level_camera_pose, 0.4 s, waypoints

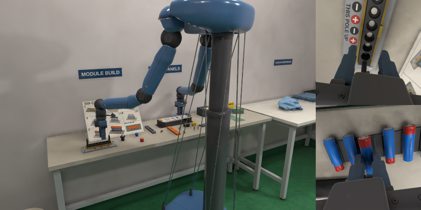R 200 602 1993, -1 100 3, 83 -1 55, 17. L -379 576 1397, 0 100 1, -45 -1 89, 40. Base. Camera 645, 0 25 97, 100 1 0
R550651748499600503583499555017 L405644599500600501455499589040 B500500500

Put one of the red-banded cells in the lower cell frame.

R535643734490590543560471574013 L414635607506598520459484590032
